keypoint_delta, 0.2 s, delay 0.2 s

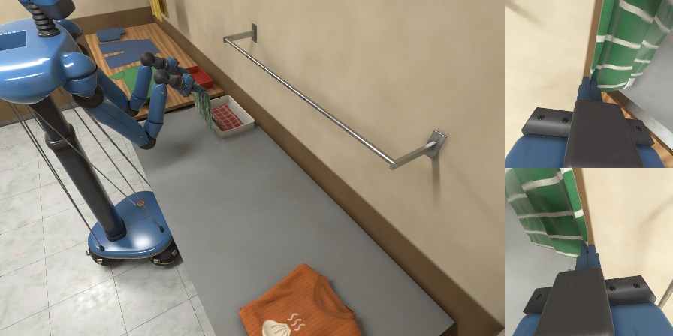R -263 764 1363, 74 53 42, 46 -85 26, 3. L -380 767 1566, 74 53 42, -47 85 -26, 3. Base. Camera 1133, -1 70 72, 100 1 0

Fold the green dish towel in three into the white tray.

R500500498499504500503496502 L500500499498503499502495501 B500500500
